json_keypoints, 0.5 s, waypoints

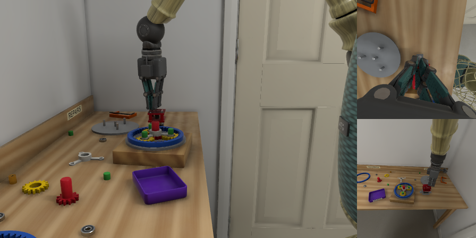R 689 -304 93, 0 -5 -100, -99 14 0, 6. Camera 392 642 295, 21 -94 -25, -98 -22 0
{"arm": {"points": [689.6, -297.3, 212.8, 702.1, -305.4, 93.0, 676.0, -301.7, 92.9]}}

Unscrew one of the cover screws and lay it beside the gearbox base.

{"arm": {"points": [693.1, -296.9, 212.6, 704.4, -301.2, 92.7, 684.7, -305.4, 92.7]}}
